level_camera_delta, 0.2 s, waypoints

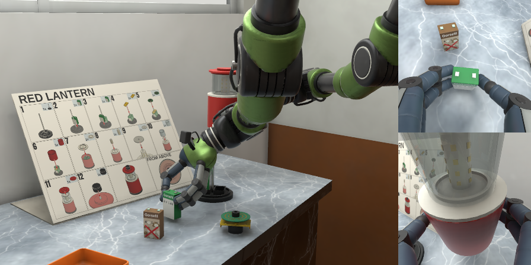R 78 251 1487, -92 31 24, 25 0 97, 89, tips 0 -53 146, 12 53 146, -12 53 146. L -54 385 1142, -48 69 -54, -75 0 67, 30, tips 0 24 144, 12 -23 146, -12 -23 146. Base. Camera 1095, 0 21 98, 100 0 0

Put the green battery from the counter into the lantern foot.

R500499500500500500485t500534496i500473498m500472499 L517478519501513500485t500485495i500511497m500513496 B500500500
